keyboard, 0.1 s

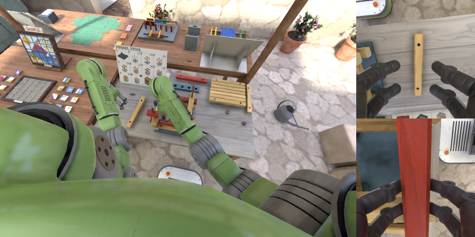R -65 666 346, 2 100 -1, -19 -1 -98, 27, tips 19 -21 145, 18 22 146, -18 22 145, -18 -21 146. L -344 627 401, 0 100 0, -95 0 32, 41, tips 19 28 146, 18 -29 147, -18 -29 146, -18 29 146. Base. Camera 907, 0 90 44, 100 0 0

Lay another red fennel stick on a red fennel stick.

R> f8 w1 x15
